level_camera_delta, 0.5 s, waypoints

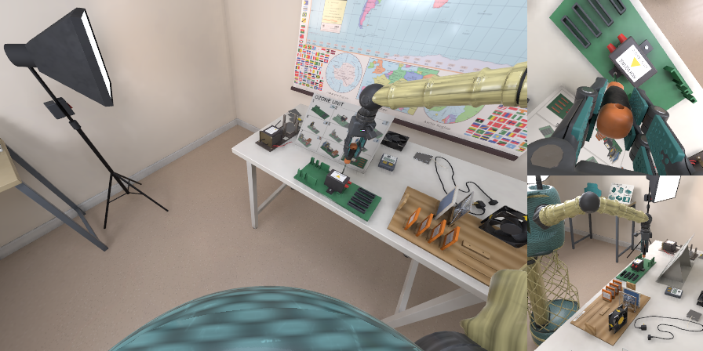R 374 525 661, 0 100 1, -99 0 16, 31. Camera 730, 0 72 70, 100 0 0

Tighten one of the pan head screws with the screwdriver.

R499508499500500500491
